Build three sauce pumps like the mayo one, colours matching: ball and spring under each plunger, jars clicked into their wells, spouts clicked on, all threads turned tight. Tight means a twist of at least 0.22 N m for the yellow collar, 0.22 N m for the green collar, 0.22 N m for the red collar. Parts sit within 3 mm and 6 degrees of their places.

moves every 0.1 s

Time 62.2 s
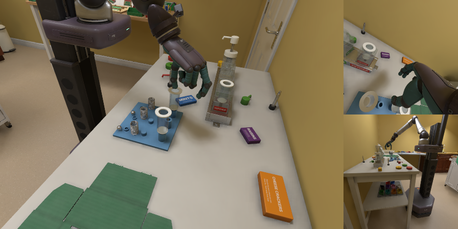C540 R516565359501600500589499454060t515509624i523584626m506585625r490541566l479539559e422462393

R452507469e450524489
R466514479e470520490
R482517490500500501500e488514492
R492515496e498508494
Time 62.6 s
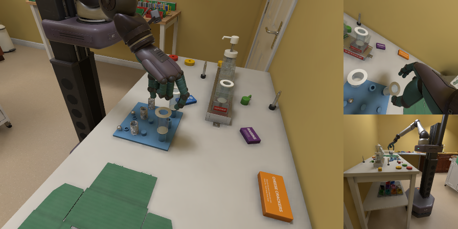C540 R504568350501600500589499454060t515509624i523584626m506585625r490541566l479539559e409469389

R497510499e502504497
Re502501499
hold
hold
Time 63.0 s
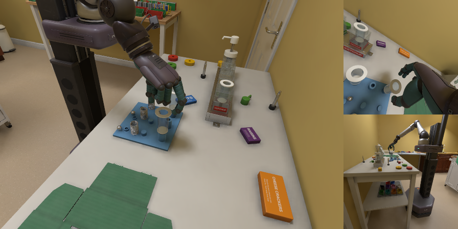C540 R503571349500600500588500453060t515509624i523584626m506585625r490541566l479539559e410470388

hold
R500505501
R499512502
R499520502
R499524502501500500500
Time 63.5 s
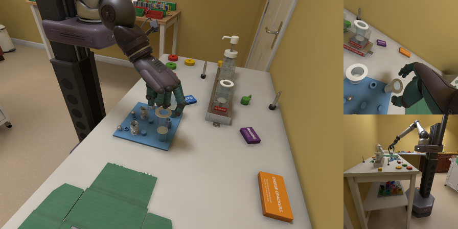C540 R503574349500600499589500454060t515509624i523584626m506585625r490541566l479539559e411470387

R500521501
R500515501
hold
R499503501
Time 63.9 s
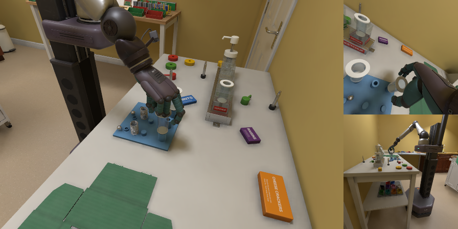C540 R503580349500600501589500453060t515509624i523584626m506585625r490541566l479539559e414472385

hold
hold
hold
Rt500505500i500496500m500495500
hold
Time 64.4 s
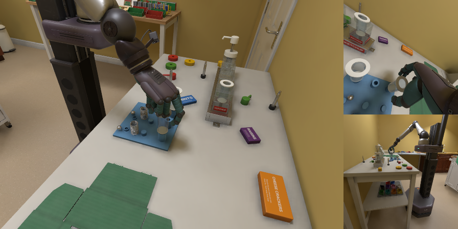C540 R503581349500600500588500453059t515510624i523583626m506584625r490541566l479539559e415472385

Rt500505500i500496500m500495500
Rt500504500i500495500m500495500
Rt500504500i500495500m500495500
Rt500504500i500495500m500495500
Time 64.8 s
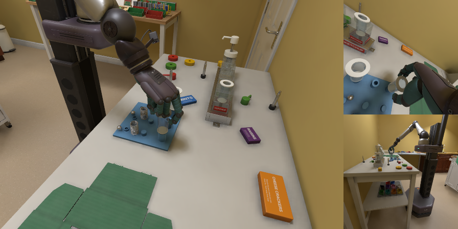C540 R503581349500600500588500453046t515516624i523577626m506577625r490541566l479539559e414472385

Rt500504500i500494500m500495500
Rt500504500i500494500m500495500
Rt500504500i500494500m500495500
Rt500504500i500494500m500495500
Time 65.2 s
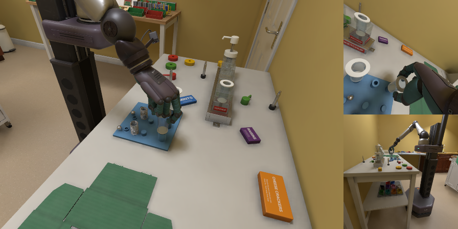C540 R503581349500600500588500453035t515520624i523570626m506571625r490541566l479539559e414472385

Rt500504500i500494500m500495500
Rt500504500i500494500m500495500
Rt500501500i500498500m500499500
Rt500505499i500497499m500498499
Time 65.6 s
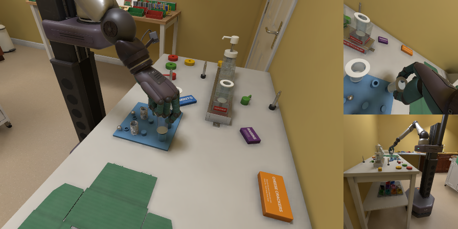C540 R503581349500600500589500453029t515522625i524566626m506567626r490541566l479539559e415472385

Rt500510498i499495498m500497498r500500497l500500497
Rt501512498i499494498m500495498
Rr500500497
Ri499492498m500493498r500500497l501501498
Rt501510498l501501498
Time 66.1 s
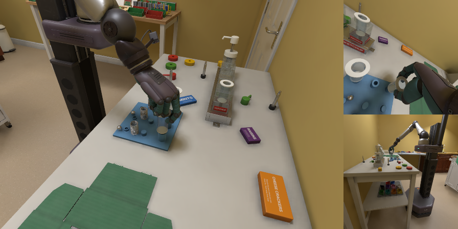C540 R503581349500600500589500453027t515525624i524566626m507567625r490541561l479540556e415472385

Rr500500497l501501498
Rr500500497l500500498
hold
Rr500501497l500500498
hold
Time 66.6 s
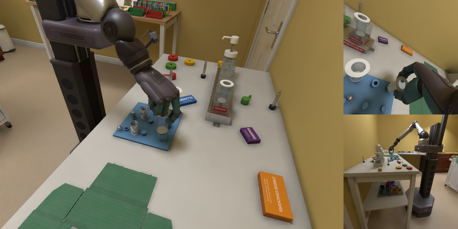C540 R503581349500600500589500453027t515525624i524565626m507567625r490541558l479540553e415472385

R500497502t501509498i499493498m499495498l500501498
R500490502t501507499i499494499m499495499r499501499
R500480502t501506499m500496499
R501467504t501505499i499495499
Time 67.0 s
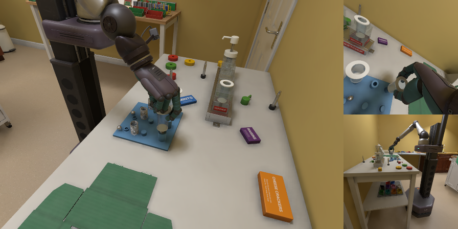C540 R503578349500600500589500453027t516524624i524566626m506567625r490542556l478541551e413471386

R506457508t500505499r500501501l500500501
R517456519t500505499m500497499r500500502e501478517
R530460531t500505499i500496499l500500502e518472520
R540466541e531469522
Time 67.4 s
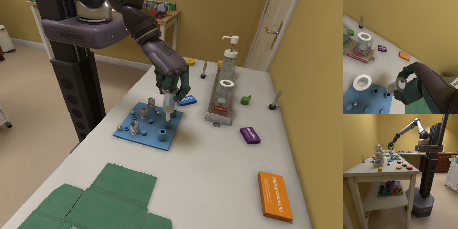C540 R509564356500600500588500453027t515523624i524565626m506567625r490542558l478541553e413465391

R545470546r500500501l501499501e538469524
R547472547t500504499r500500501l501499501e539472524
R547473548e538476524
R547473548e536480523
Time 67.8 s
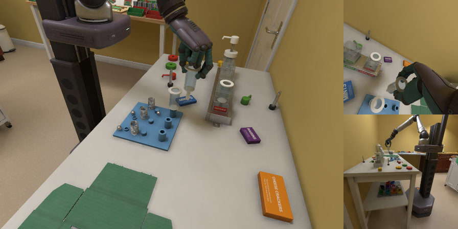C540 R523555371500600500588500453028t515523624i524565626m506567625r490542559l479540554e425456399

R546473548t501504500i499497499m500498499r500500501e534483522
R546473548e533486521
R547474548l500500501e533489519
R547479549e535493516
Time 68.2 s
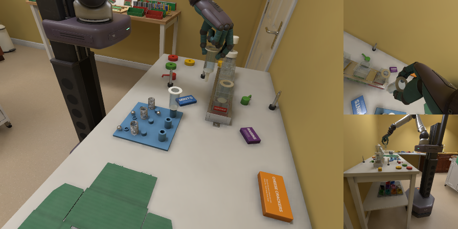C540 R538547387500600500588500453028t516523624i524565626m506567625r490542560l478540555e435451407

R548484549e537497513
R549491550e541501511
R548497549e543505510
R542507543e542508507
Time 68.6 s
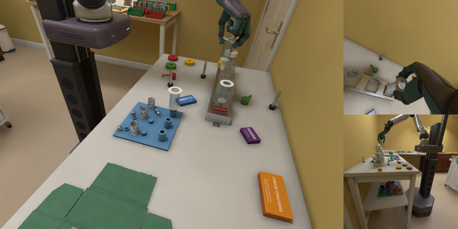C540 R554544403500600500589500453028t516523624i524565626m506567625r490542560l478540555e448450411

R533517535e539510505
R520525522e531511502
R509530511e524510500
R502525504e516508499
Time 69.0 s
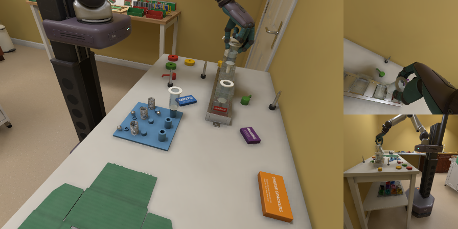C540 R560552411500600500588500453028t516523624i524565626m506567625r490542560l478540555e459454412

R499519501e511506499
Re506503499
hold
R499501501
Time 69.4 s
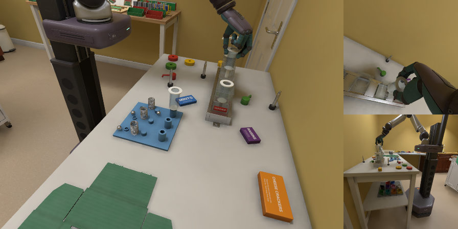C540 R560556411500600500588500453028t516523624i524565626m506567625r490542560l478540555e461455412

hold
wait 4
R498499499
hold
hold
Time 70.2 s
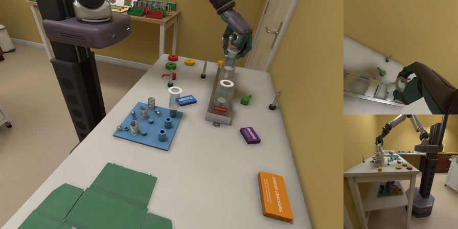C540 R560556411500600500589500453028t516523624i524565626m506567625r490542560l478540555e461455412

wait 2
R500502499t500509498i499495499m500496499
R500504499500500499500t500512497i499493498m500495498r500500498l501501498
R500509499
R499513500m500494498r500501497
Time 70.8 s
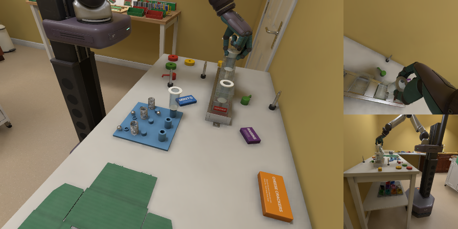C540 R560557410500600500589500453026t515524624i524565626m507566625r490542559l479541553e462455412

R499519500t501511498i499493498l500501498
R499525500r500501498
R499527500e515511497
R499526500e515511497
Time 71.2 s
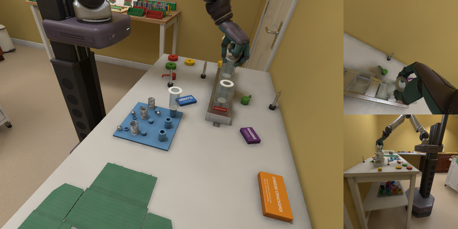C540 R561564410501600500589500454026t515524624i524565626m507566625r490543557l478542552e466457412

R499519501e511509497
R499513500
R499507501
hold
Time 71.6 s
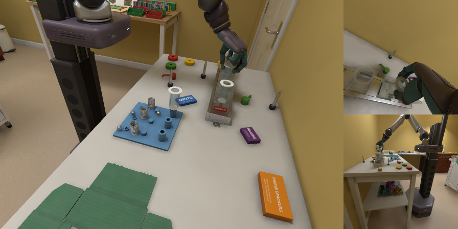C540 R561570410501600500589500453026t515524624i524565626m507566625r490543556l478542551e469460412

hold
hold
hold
Rt501506499i499497499m500497499
R499500500t500501500i500501500m500499500
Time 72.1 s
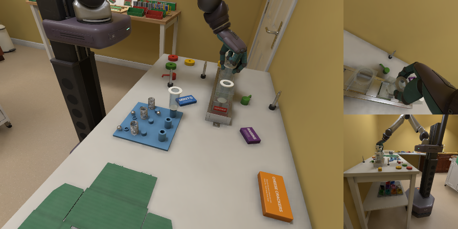C540 R561570410501600500588499453026t515524624i524565625m507566625r490543556l478542551e469460412

Rt500498500i500502500m500502500
Rt500496500i500504500m500505500
R499500500i500504500
hold
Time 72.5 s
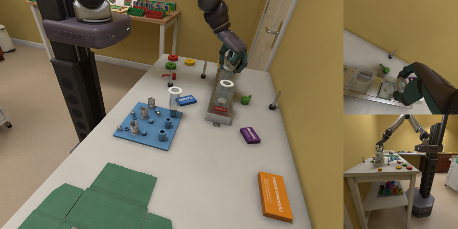C540 R561570411501600500589499453033t515520624i523567625m507570625r490543556l478542551e469460412

Ri500504500m500502500
Ri500503501
Ri500503501
Ri501500500
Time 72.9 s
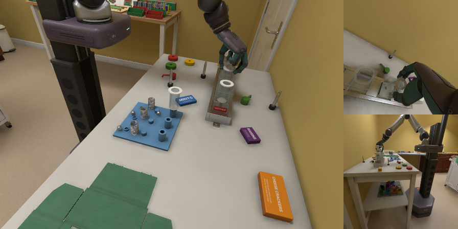C540 R561570411501600500589500453037t515519624i524571626m507571625r490543556l478542551e469460412

Ri500499500
Rm500502501
hold
hold
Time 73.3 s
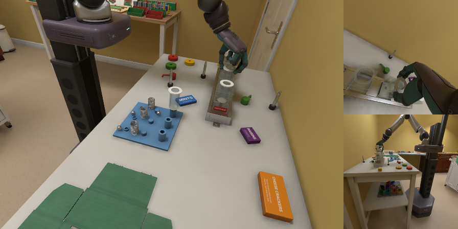C540 R561570411501600500589500453036t515519624i524570626m507571625r490543556l478542551e469460412

R499501500t500488500i500514499m500516500r500498504l500499501
R499503500m500518500r500499504l501497503
R499503500i500512500m500514500r500499503l500499503
Rt500498500i500504500m500502500r500498504l500499505
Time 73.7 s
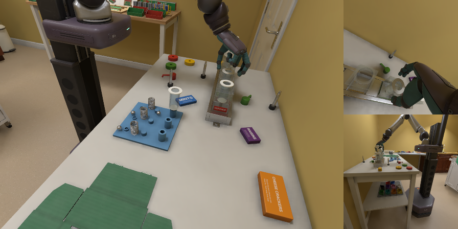C540 R561571410501600500588500453062t515508624i524583625m507588625r490542560l479540554e469460412

Rm500497500r500498504l500499504
Rl501499504
Rr500500502
Rr500500502l500500502
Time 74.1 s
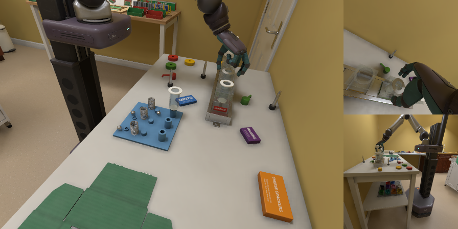C540 R561571410501600500589500453060t515509624i524584625m507585625r490540564l479539559e469460412

R499498500l500500501
R497491499r500501501
R494483497
R480480489
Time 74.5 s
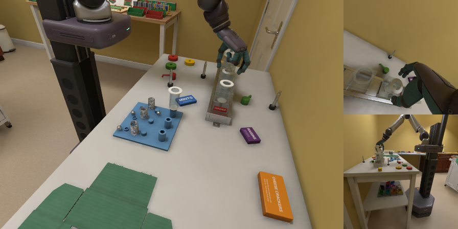C540 R560568410501600500588500453060t515509624i524584625m507585625r490540566l479539560e468459412

R465482480
R451488471
R443493467e459481501
R439497465e459484502
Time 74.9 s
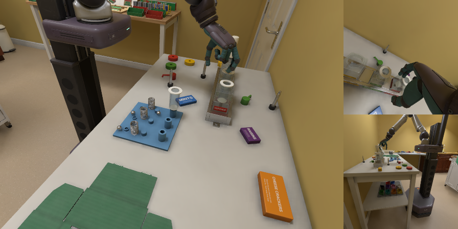C540 R545565400501600500588499453060t515509624i524584625m507585625r490540566l479539560e457453413

R438499464500500501500e460486502
R437500464e461488503
R437501464e460491501
R438501464e457495496
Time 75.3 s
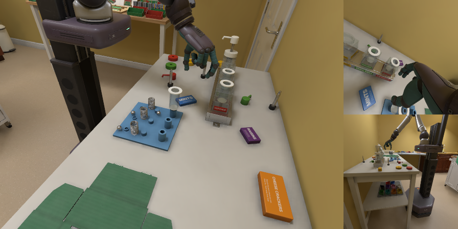C540 R528565389500600500589500454060t515509624i524584625m507585625r490540566l479539560e444448413

R442502466e455500490
R455507474e472501493
R470513483499501500500e496500499
R482519493500500501500e503505492
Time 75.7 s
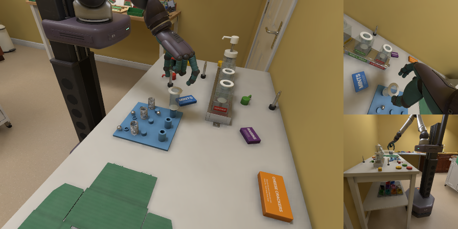C540 R513566379500600500588500453060t515509624i524584625m507585625r490540566l479539560e434448411

R491519499e485518473
R495513500e471524465
R498504498e472519473
R499499498499500499500e484510486
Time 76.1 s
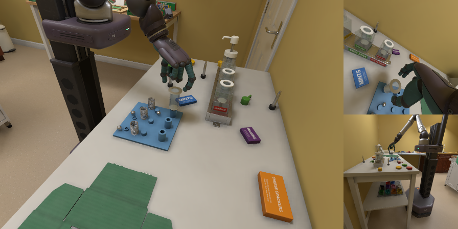C540 R511571378499600500588501453060t515509624i524584625m507585625r490540566l479539560e428453402

Re494504495
hold
hold
hold
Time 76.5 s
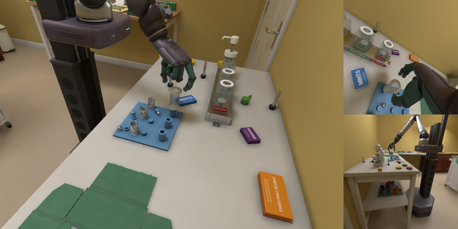C540 R511571378500600500589500453060t515509624i524584625m507585625r490540566l479539560e427454401

R500506501
R500513502
R500521501
R500524501
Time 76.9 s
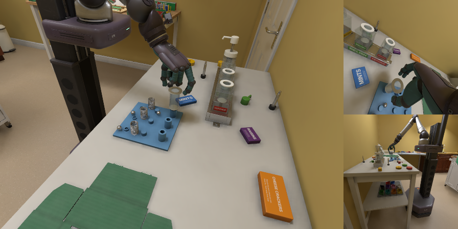C540 R511576378500600500589500454060t515509624i524584625m507585625r490540566l479539560e425458396

R500521501
R500515501
hold
hold
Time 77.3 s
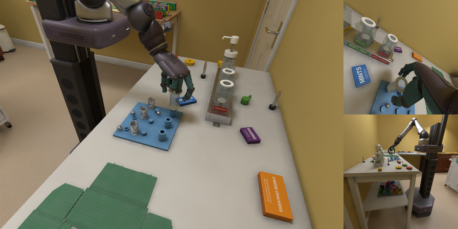C540 R511580378500600500589500453060t515509624i524584625m507585625r490540566l479539560e423466389

hold
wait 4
R500500502
hold
hold
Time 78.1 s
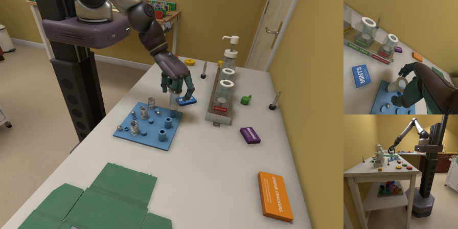C540 R511581378500600500589500453060t515509624i524584625m507585625r490540566l479539560e423466389

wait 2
Rt500505500i500495500m500495500
hold
Rt500505500i500495500m500495500
Rt500504500i500495500m500495500
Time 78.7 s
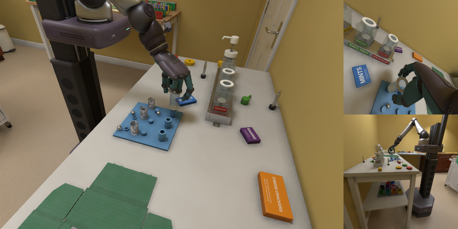C540 R511581379500600500589500453052t515513624i524580625m507581625r490540566l479539560e423466389

Rt500504500i500495500m500495500
Rt500504500i500495500m500495500
Rt500504500i500495500m500495500
Rt500504500i500495500m500495500
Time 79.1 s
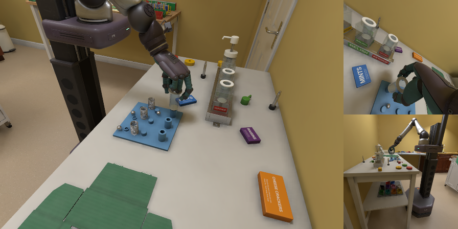C540 R511581379500600500589500453041t515518624i524573625m507574625r490540566l479539560e423466389

Rt500504500i500495500m500495500
Rt500504500i500495500m500495500
Rt500504500i500495500m500495500
Rt500504500i500495500m500495500
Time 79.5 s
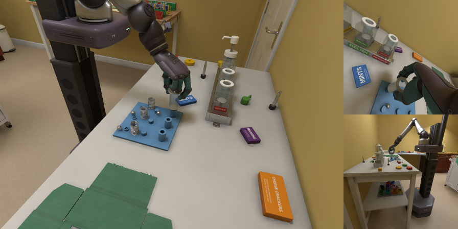C540 R511581378500600500589500453030t515522624i524567625m507568625r490540566l479539560e423466389

Rt499500500i500495500m499500500
Rt499501500i500499500m500499500
Rt500506499i500499499m500497499
Rt501511498i499497499m500494498r500500497l500500498
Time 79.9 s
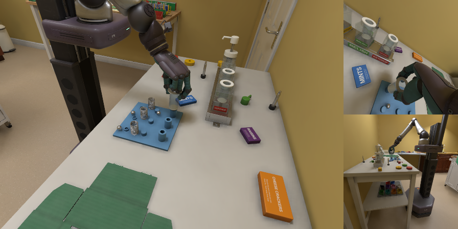C540 R511581378500600500589500453029t515522625i524565626m507568626r490540566l479539560e423466389

Rt501509498m500495498l501500497
Ri499495499m500494498
Rr500500497l501501497
hold
